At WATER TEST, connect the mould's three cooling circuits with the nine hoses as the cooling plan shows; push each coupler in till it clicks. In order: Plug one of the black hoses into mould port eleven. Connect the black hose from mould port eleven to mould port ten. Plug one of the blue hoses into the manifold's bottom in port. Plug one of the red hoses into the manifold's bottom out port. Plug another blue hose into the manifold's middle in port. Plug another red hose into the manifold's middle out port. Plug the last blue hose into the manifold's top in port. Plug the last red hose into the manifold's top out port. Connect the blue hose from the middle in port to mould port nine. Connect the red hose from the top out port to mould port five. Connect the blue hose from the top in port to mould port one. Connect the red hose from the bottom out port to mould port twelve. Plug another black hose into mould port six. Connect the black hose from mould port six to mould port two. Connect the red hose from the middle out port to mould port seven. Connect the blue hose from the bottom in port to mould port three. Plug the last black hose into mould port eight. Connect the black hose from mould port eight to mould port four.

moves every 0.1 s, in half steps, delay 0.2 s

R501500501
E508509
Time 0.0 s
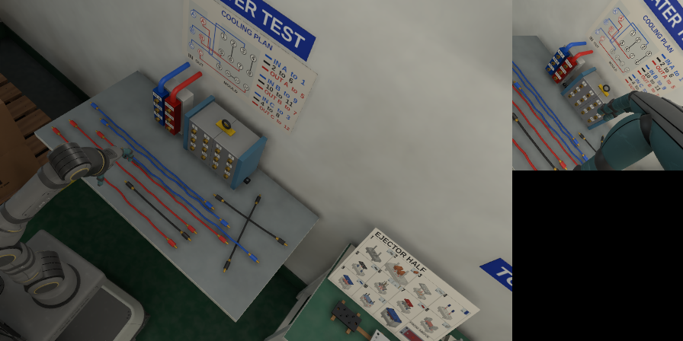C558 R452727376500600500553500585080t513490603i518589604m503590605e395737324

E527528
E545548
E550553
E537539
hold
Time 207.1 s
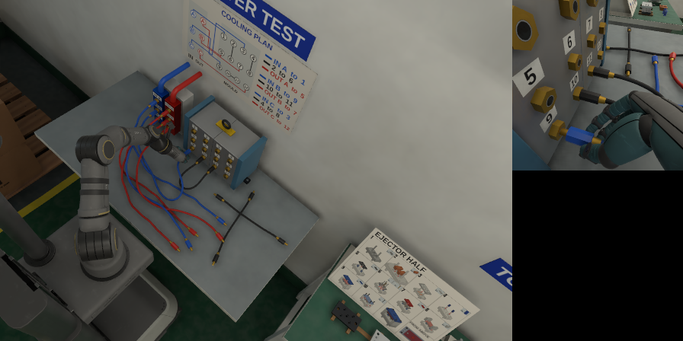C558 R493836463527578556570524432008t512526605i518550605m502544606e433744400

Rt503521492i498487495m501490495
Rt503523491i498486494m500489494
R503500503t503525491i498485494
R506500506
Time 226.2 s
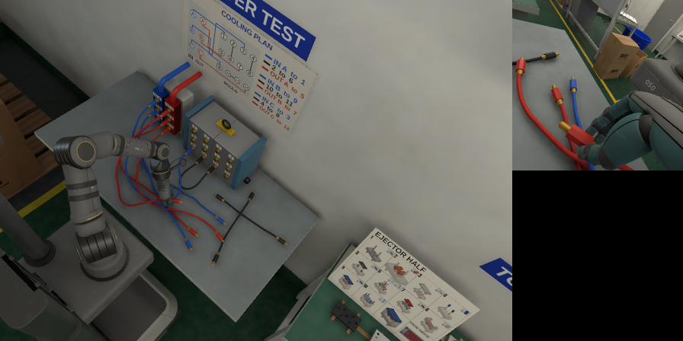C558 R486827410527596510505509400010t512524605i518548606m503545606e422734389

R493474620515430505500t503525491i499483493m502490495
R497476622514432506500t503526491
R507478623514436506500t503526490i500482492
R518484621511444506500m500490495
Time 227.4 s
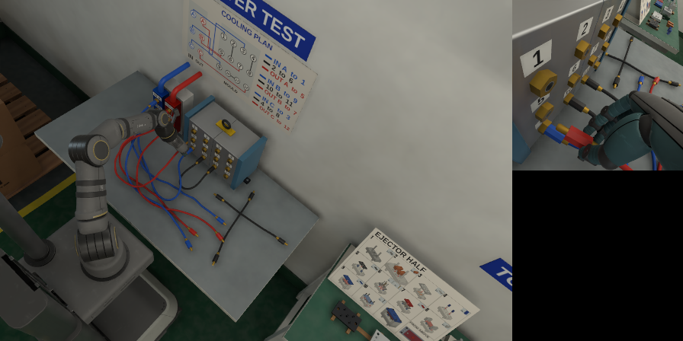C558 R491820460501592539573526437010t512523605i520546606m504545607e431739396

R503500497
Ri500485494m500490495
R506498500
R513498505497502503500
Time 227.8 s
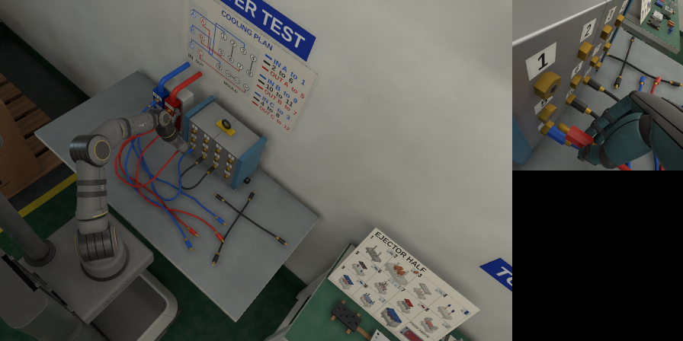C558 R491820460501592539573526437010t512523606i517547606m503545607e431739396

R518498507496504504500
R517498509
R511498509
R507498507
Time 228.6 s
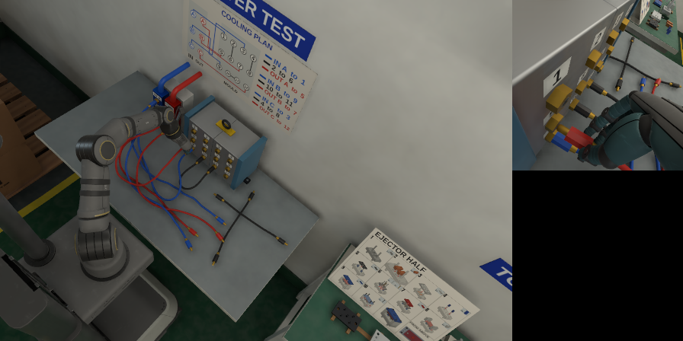C558 R494820462500593537571526435010t511523606i519547606m501545607e435742398

Rt503523493
Rt503525492i498485494m503490495
Rt504527491i498483493m503489495
Rt504529489i498482492m502489494
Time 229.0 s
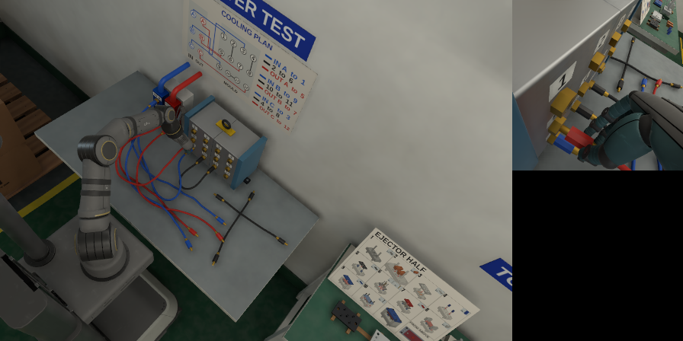C558 R495820463500593537571526435010t511523606i518547606m502545607e435742399

hold
R506498503501498499500
R508498506t503524492i500485494m502490495
R510498507501496499500
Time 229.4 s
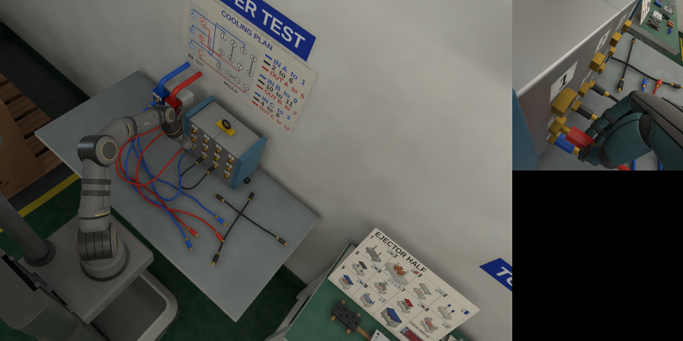C558 R495820463500593537572526435010t511523606i517547606m501544607e435742399

R511500512503494500500t504526491i499484493
R511500514t504528490i498482492m502489494
R511498514t504529489i499481492m502488494
R511498517
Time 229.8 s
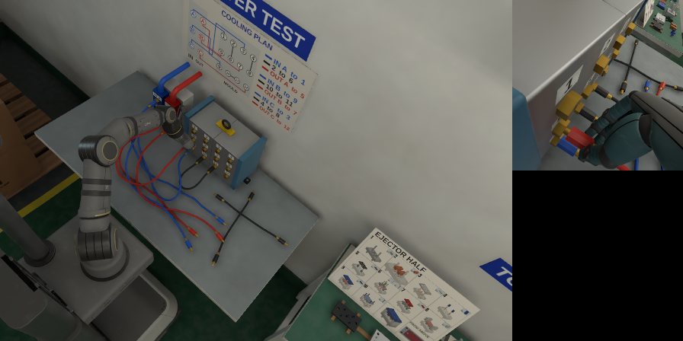C558 R496820464500593538574526437010t510523605i515547606m502545607e436742399

R511498520
R509498521
R505500517
R501498507
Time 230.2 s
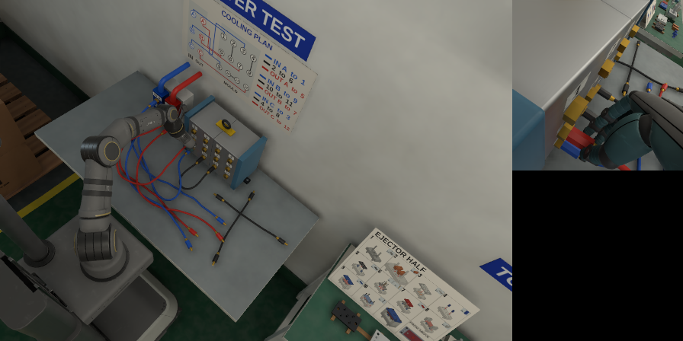C558 R497820465499593537573526437009t510524605i520547607m502545607e438744400

R497500497
R497500494
R497500494
hold
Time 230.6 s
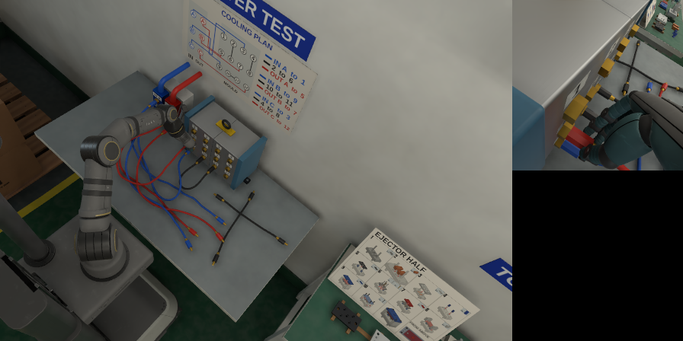C558 R496820465500592538573526437009t511524605i520547607m503545607e437743399

hold
Ri496482492
Rt503524492i497486494m501492495
Rt502511497i498497498m500503498
Rt501500499i498508499m500511498
Rt500498499i499512500m500512500
Rt500497499i499511498m501511499
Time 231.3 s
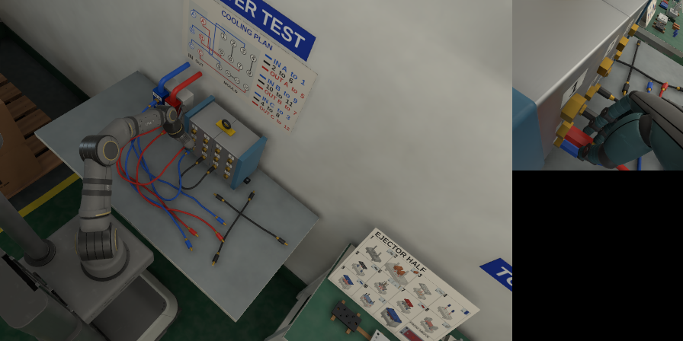C558 R496820465500592539574526438011t512524605i520548607m503547606e436742399

Rt500497499i499506499m501505500
Rt500499499i499501499
R501498499
R495484489t500501500i500499500
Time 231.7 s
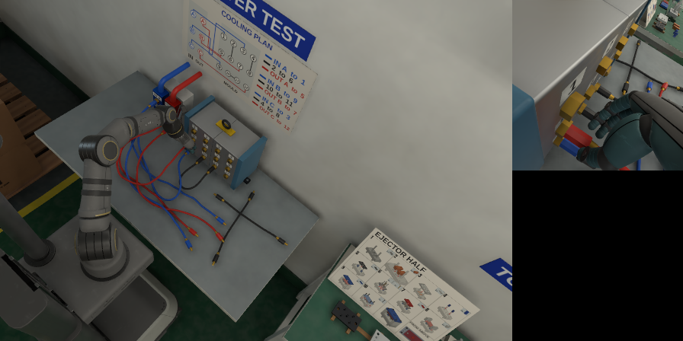C558 R496820464500592538574526438025t513521604i518559605m504558605e436742399

R486464477497498500500t500500501
R476450454494488500500
R468448431490474501500
R484462408484458501500
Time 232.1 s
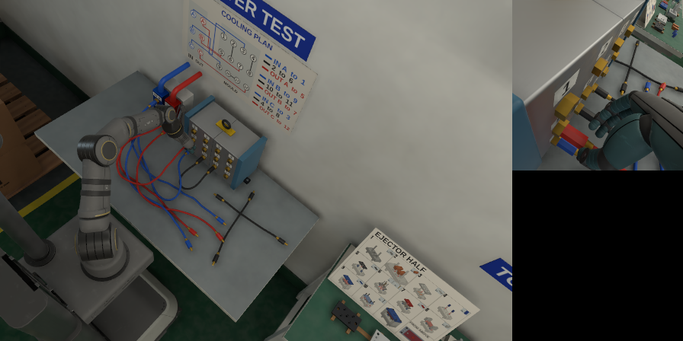C558 R494816462499593538574526438024t513521604i518558605m504558606e434737395

R509480394479446501500
R543498395475438499500
R563506404476434498500
R574506413476434495500
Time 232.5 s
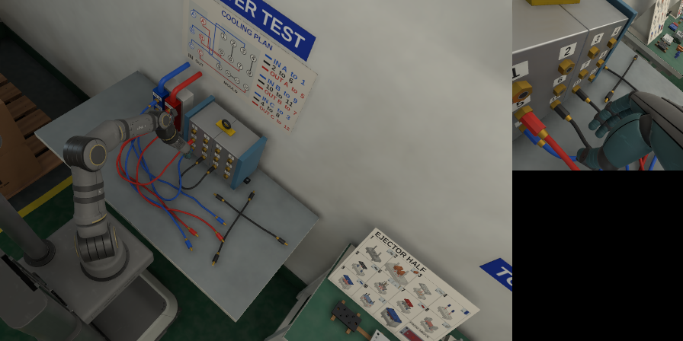C558 R492811446491596527588521458024t513521605i518558605m504558606e434724382

R575506420476434492500
R574506421476434490500
R572510422479434487500
R571514424481434485500
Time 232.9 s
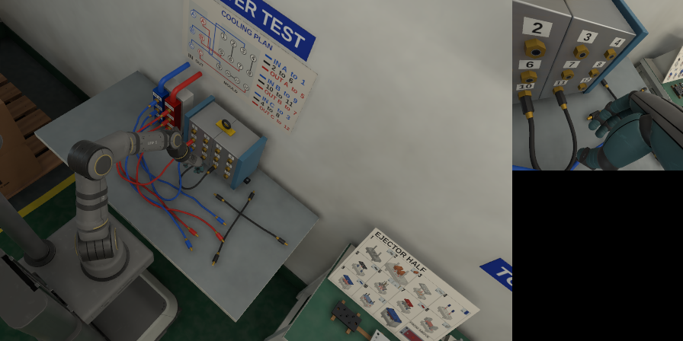C558 R505812430486599508599514494024t513521605i518558605m504558606e441719375

R571520424482434484500
R571528424483434483500
R571538421486434480500
R570550422488436479500
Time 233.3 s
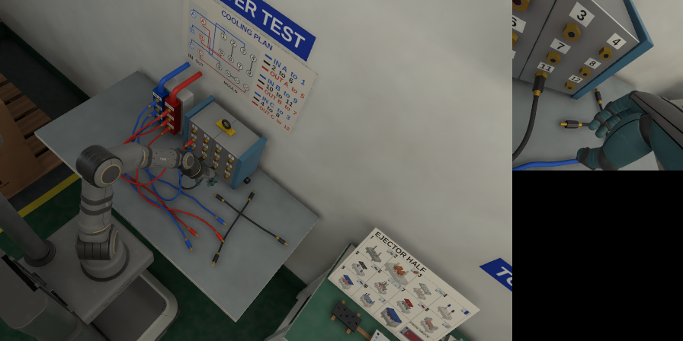C558 R518815415495600492594507533024t513521605i518558605m504558606e449717370

R568562424491438479500
R555568436493448481500
R541566453496458487500
R523560472497472491500
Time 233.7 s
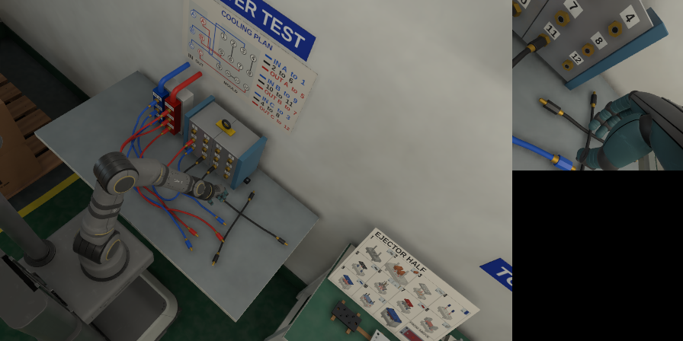C558 R530824402513598486574500567024t513521605i518558605m504558606e462719367

R515550483500482494500
R507534490
hold
hold
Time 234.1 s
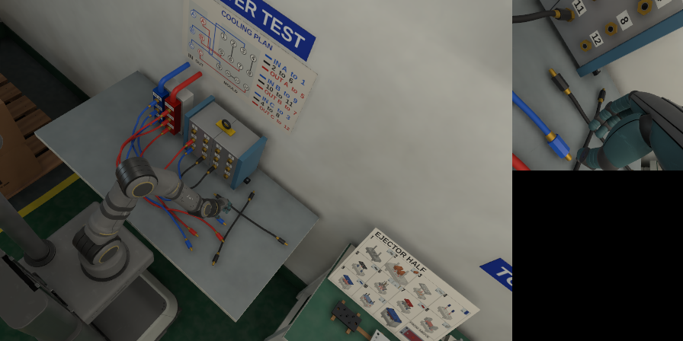C558 R535834397521597488562497579024t513521605i518558605m504558606e470724370

hold
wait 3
R500500503
hold
hold
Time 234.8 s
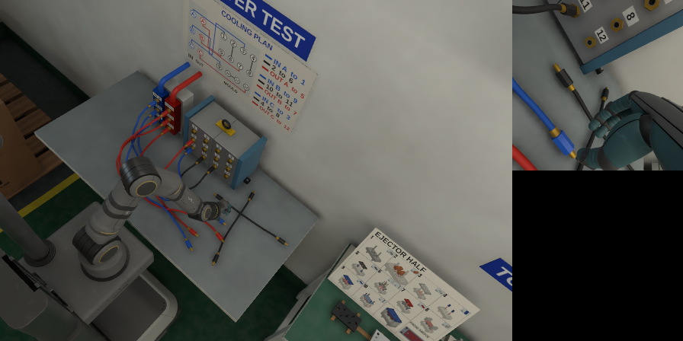C558 R535835396521597488561496579024t513521605i518558605m504558606e470725370

hold
R486512511
R473524523
R473536523
R486542514
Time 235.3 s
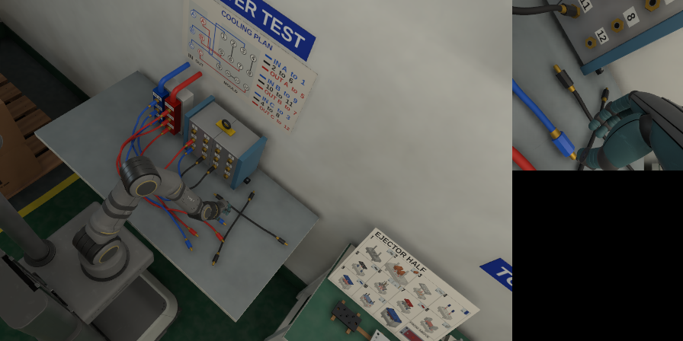C558 R534837398521597488561496579024t513521605i518558605m504558606e469725373

R496540504
R501536499
R501528499500498500500
R501522499
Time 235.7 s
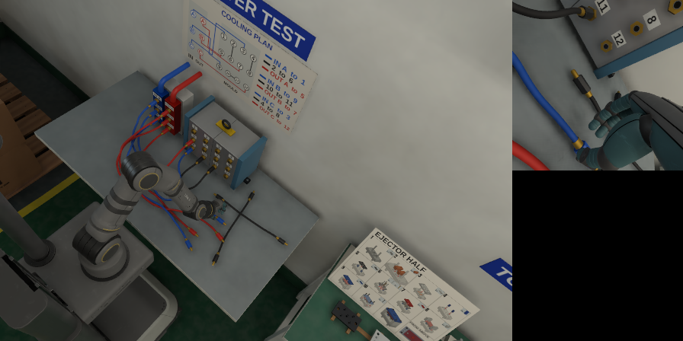C558 R531844400521597488562497579024t513521605i518558605m504558606e470730379

R500512500
hold
hold
hold
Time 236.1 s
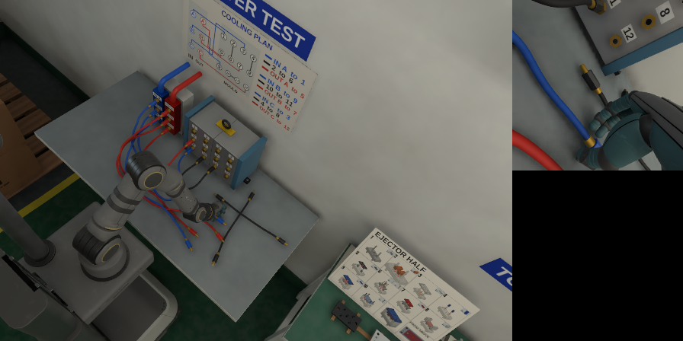C558 R531847400521597488561497579024t512521605i518558605m504558606e472732380

Rt500504500i500498501m500496500
Rt500506500i500496501m500494500
Ri500495500
Rt500506500i500493500m500494500
Rt500506499i500492499m500494499
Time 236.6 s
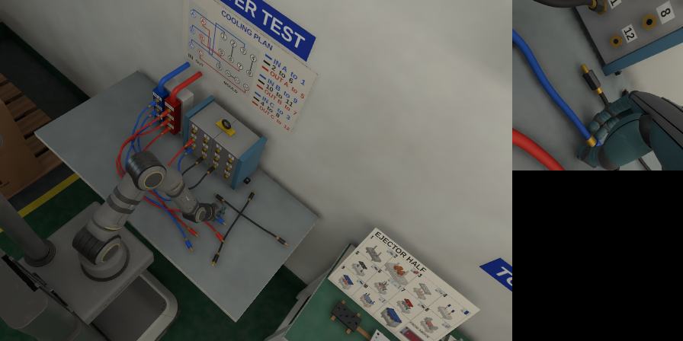C558 R531847400521597488561496579016t512525605i518556606m504553606e472732380

Rt500502500i500493500m500498500
Rt500500499i500492499m500500499
Ri500493499
Rt500503499i500494499m500498499
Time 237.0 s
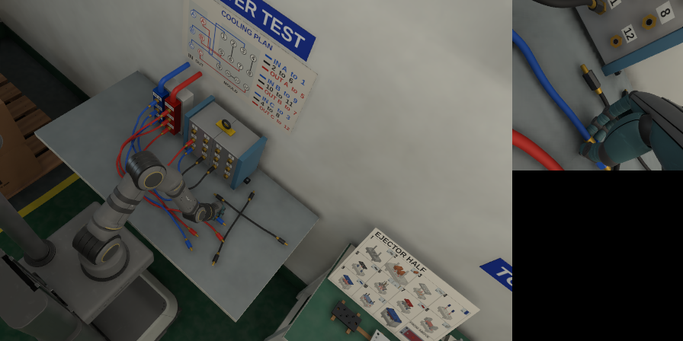C558 R531847400521597488561496579011t513527605i518549606m504552606e472732380

Rt501512497i499494498m500495499
Rt502520493i499490495m500493497
Rt502523491i498486493m500491496
R501502499
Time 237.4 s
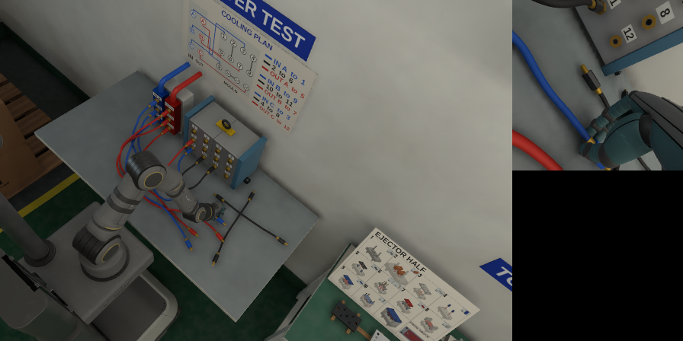C558 R531847400521597488561496579008t513528604i518547606m504551606e472732380

hold
R503498500
R501482501
R496464504500498500500
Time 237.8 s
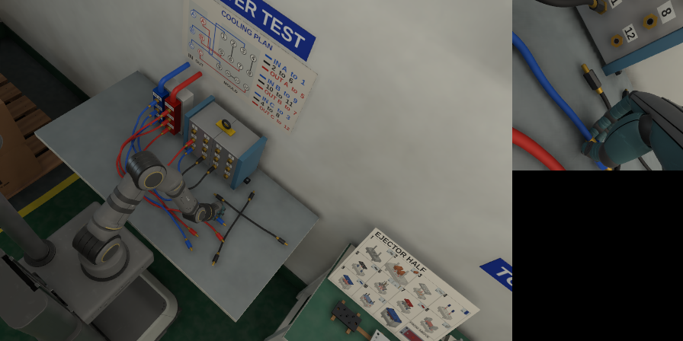C558 R531847400521597488561497579007t511529604i514547605m503551605e472732380

R486442511497488503500
R473428518496476504500
R454420522491462508500
R434420521488452508500
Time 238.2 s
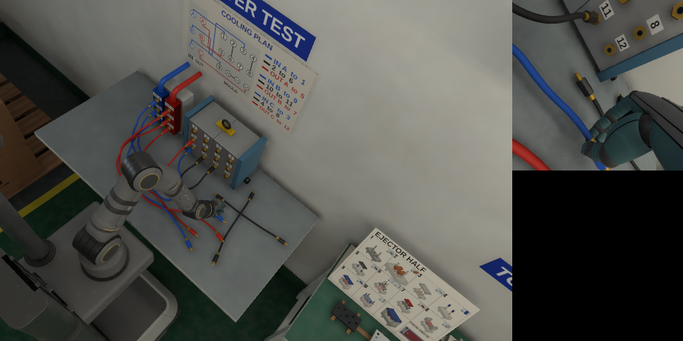C558 R529839402521597488556498583007t511529604i514547605m503551605e468726374

R422424519487444507500
R415434518486442505500e448460437
R408446516484440504500e436468465
R393454519482434504500
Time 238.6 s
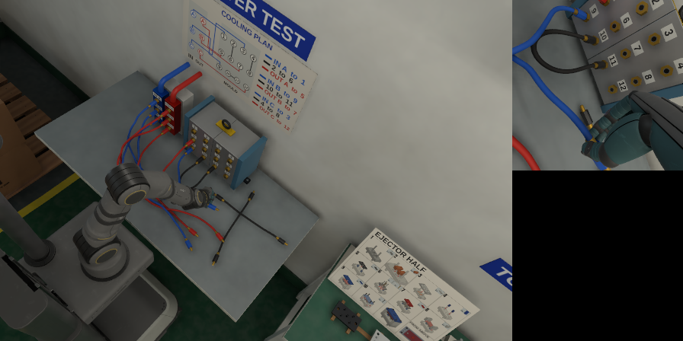C558 R516825405521597488527506596007t511529604i514547605m503551605e462716358

R386460523480430505500
R389464531477428502500
R399470544477428499500
R411472566479426498500
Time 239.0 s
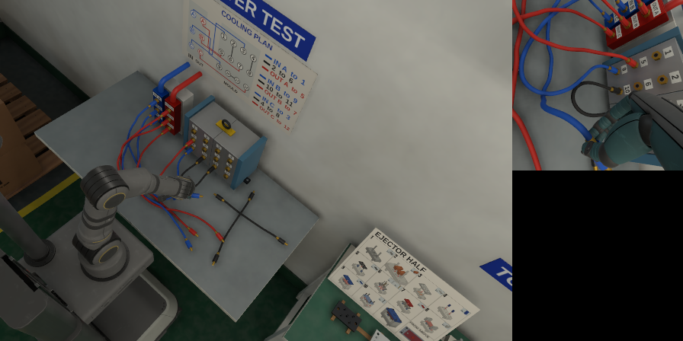C558 R497817409526596486486518597007t512529604i514547605m503551605e451712353

R426470587480426497500
R445468611480428494500
R462464628483432491500
R481464637486440491500
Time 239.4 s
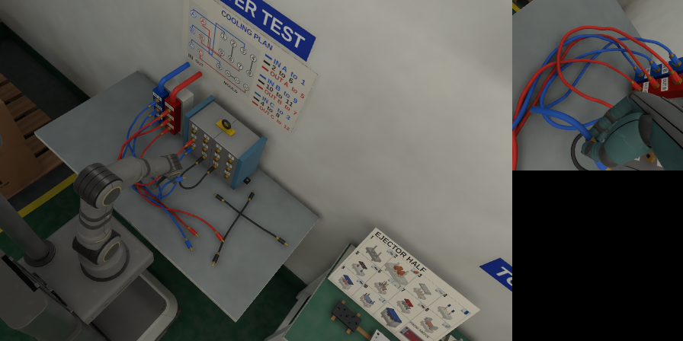C558 R483812424534593488446530579007t512529604i514547605m503551605e450713358

R500468633490450493500e509544599
R519480615494462494500e502550595
R530488593497472494500e498550585
R534494567499484496500e500544564
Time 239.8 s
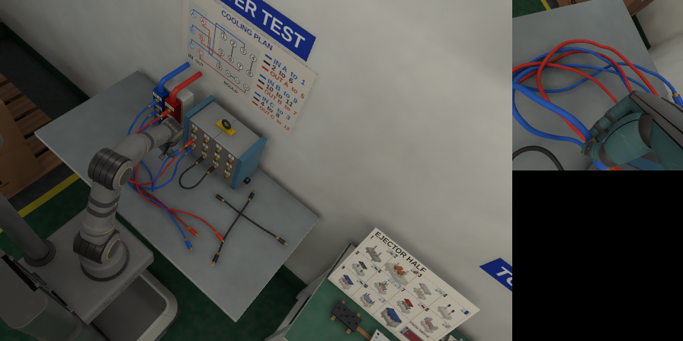C558 R482806447542590493426539554007t512529604i514547605m503551605e452720375

R531496547e500536547
R521498527501498499500
hold
hold
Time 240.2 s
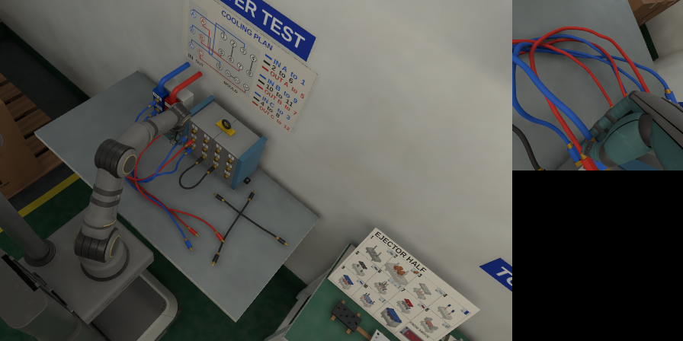C558 R487806457544590495423541549007t512529604i514547605m503551605e452727385

hold
R501500499
hold
R504500502501502499500
R510500507
R512500513504504499500e494508511
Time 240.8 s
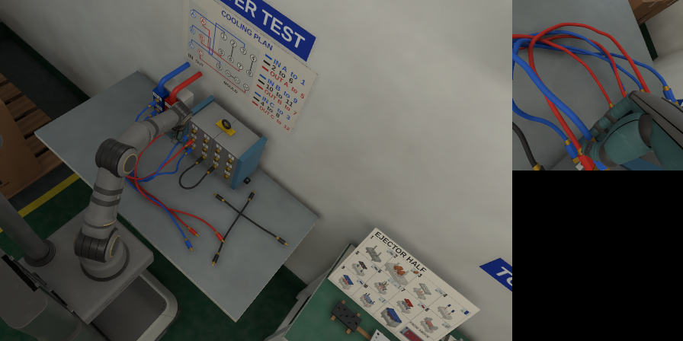C558 R488806458544590496423541549007t512529604i514547605m503551605e452727385

R514500514504504499500e493510513
R512500513504504499500e493510513
R512500510e497510511
R510500507501502499500e497510511
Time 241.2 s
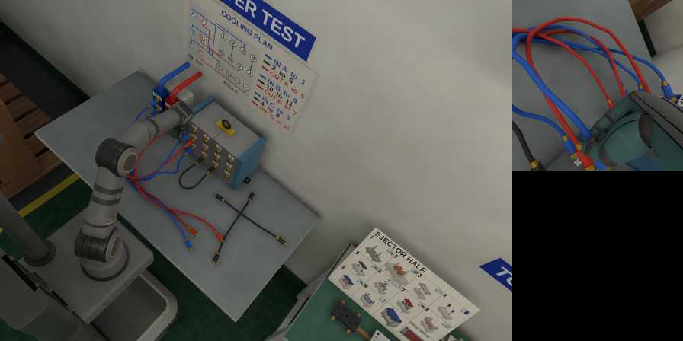C558 R489806460545589497424540551007t512529604i514547605m503551605e451729387

R508498509e496508510
R507498507e497508508
R507500507
R507500504
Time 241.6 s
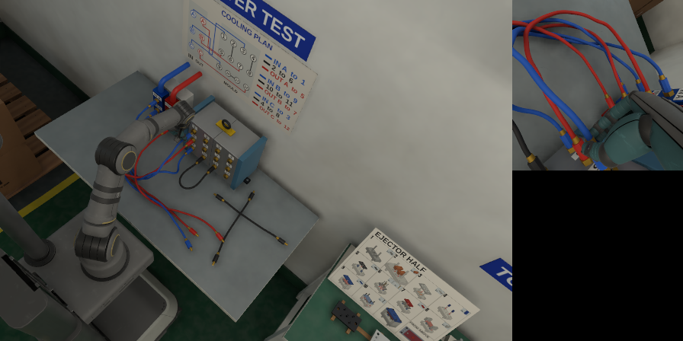C558 R491806461546589497425541552007t512529604i514547605m503551605e451731389

hold
R504498502
hold
hold
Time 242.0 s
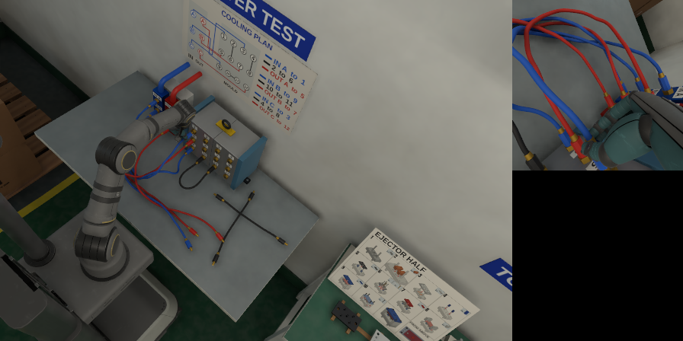C558 R491806462546589497425540552007t512529604i514547605m503550605e451731390

R504500502
R507500504t503523490i503484493
R510500507m501491496
R511500509
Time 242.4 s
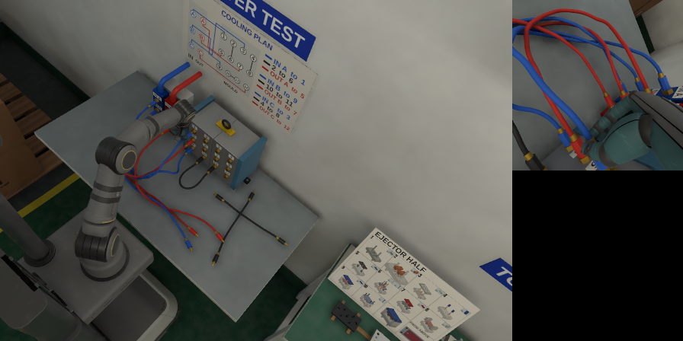C558 R492806462546589497425541552007t513529604i516547605m503550605e451732390

R512498510t501523490
R514498512i493487494
R515498513
R519500515
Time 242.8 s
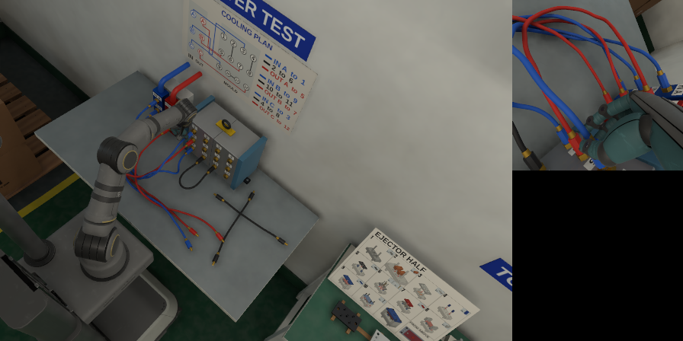C558 R493806464546589496425540552005t515530604i523545605m504550605e452733391

R522498517i497484492
R522500515
R515500507
R507500499e487498501
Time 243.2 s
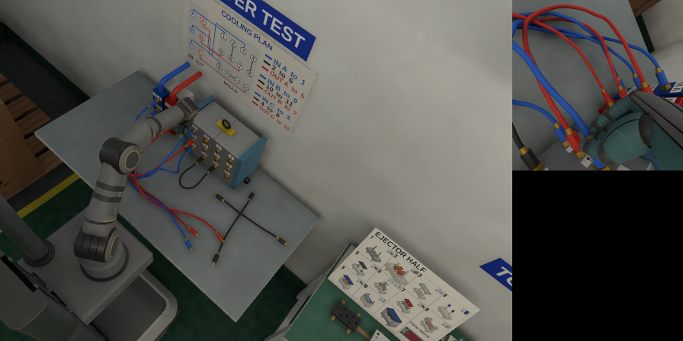C558 R494806465545589496425540552006t516530604i517548606m504551605e453735392

R497500491
R496500490
R497500491
hold
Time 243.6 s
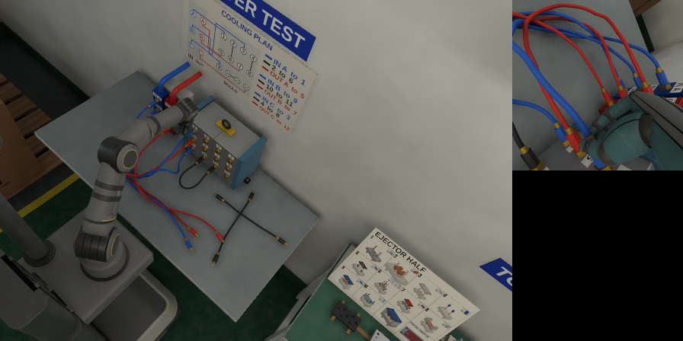C558 R493806465546589497425540552006t515530604i516548605m503551605e451734392

hold
R500498497500500500500
hold
hold
R500498497
R501498499
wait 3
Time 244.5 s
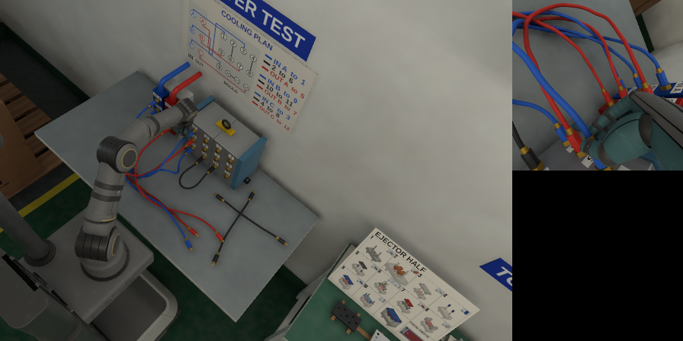C558 R493806465546589497425541552006t514530604i516548606m503551605e451734392

hold
Rt501519492i500485494m501492497
Rt499507497i501495497m500498498
Rt499495500i502506500m500505500
Rt499491501i501509500m500506500
Rt498490501i501510500m500507501
Ri501506500m500504500
Rt499497500i501502500m500501500
hold
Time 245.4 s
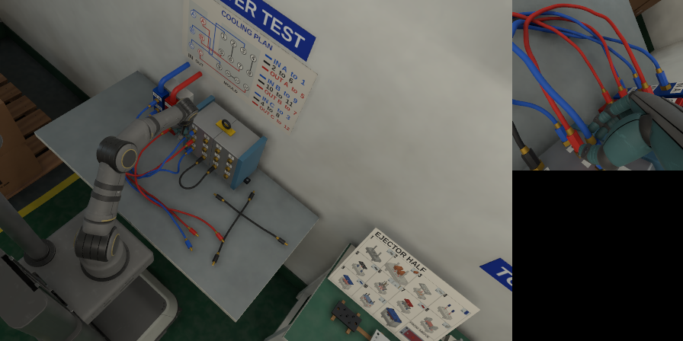C558 R493806464546589497425541552023t513522605i517557605m503557605e451734392

R495486489t500501500
R484466474499502501500
R473450446500512503500
R467448416504528504500
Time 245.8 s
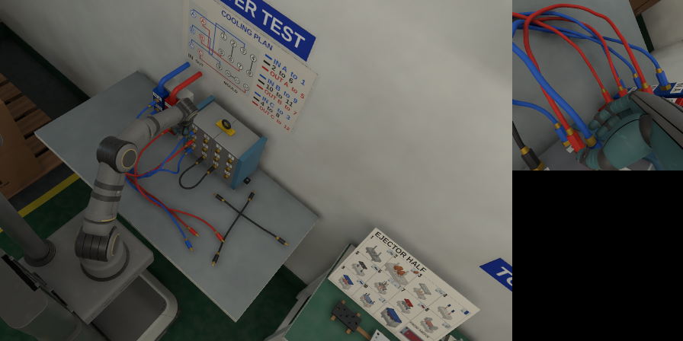C558 R493805464546589497425541552024t512521604i518558605m503558605e450732390

R484464388508546509500
R516486369510558510500
R551504365511566512500
R574512372514572512500
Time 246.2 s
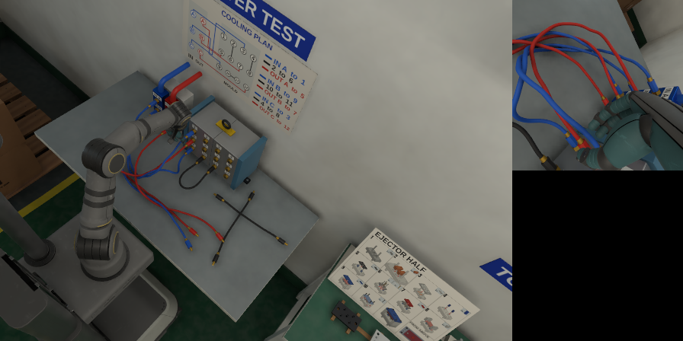C558 R488797448542590492435536567024t512521605i518558605m503558605e444719374

R583514382515574510500
R585512389515574507500
R583514393517574503500
R580520396517574500500
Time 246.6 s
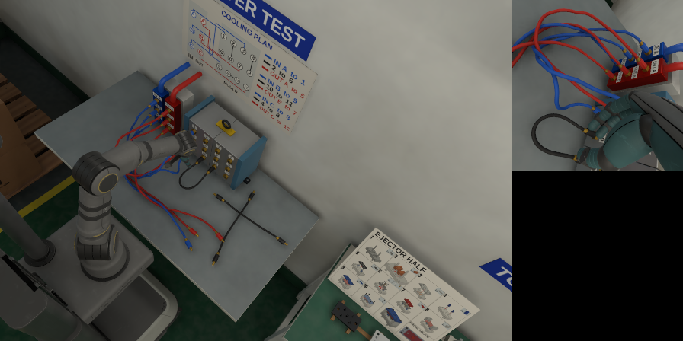C558 R500799426531594484468525591024t512521605i518558605m503558605e446713361

R579530397517574500500
R579542400517574498500
R577556404517572495500
R574568407516570493500
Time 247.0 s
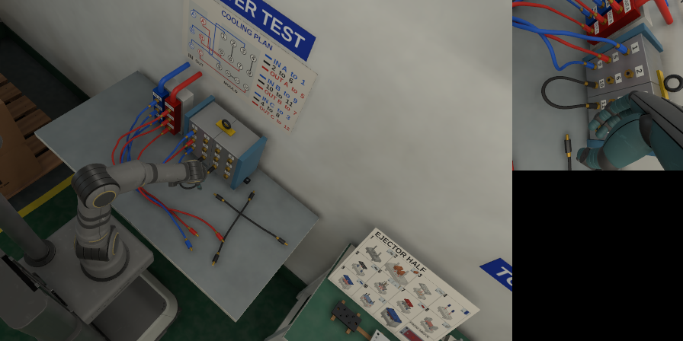C558 R514803407522596483512515598024t512521605i518558605m503558605e448712354

R564576414513564493500
R554578426510556493500
R545576437507548493500
R539574449507542493500e545536568
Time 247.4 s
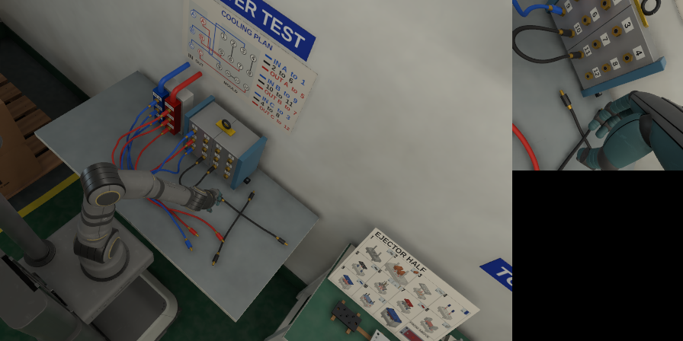C558 R527815391518597484552504585024t512521605i518558605m503558605e454714360

R535574456506536492500e543548580
R528568468504528493500
R519558479502518493500
R510540490502510496500
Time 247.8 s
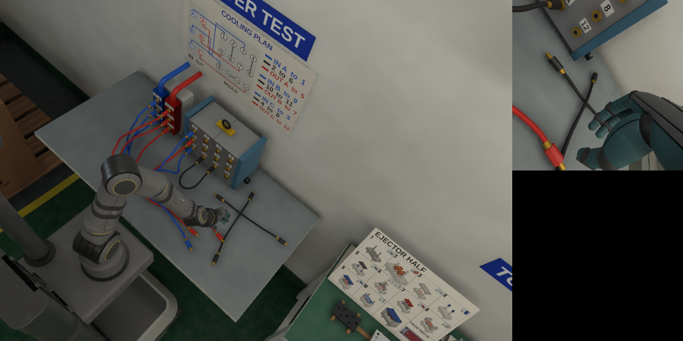C558 R533829381517597484572499569024t512521605i518558605m503558605e462722372

hold
hold
hold
R498502504
